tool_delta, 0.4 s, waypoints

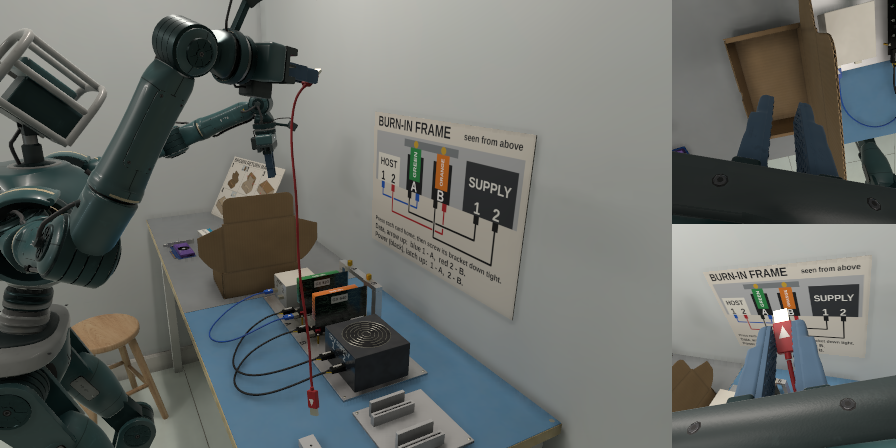R -48 9 769, 64 17 74, 76 0 -65, 15. L -197 302 1437, 11 99 -1, 0 -1 -100, 19. Base. Camera 669, 0 31 95, 100 0 0

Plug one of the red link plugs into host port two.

R463460494536501494485 L501500499499500499500 B500500500
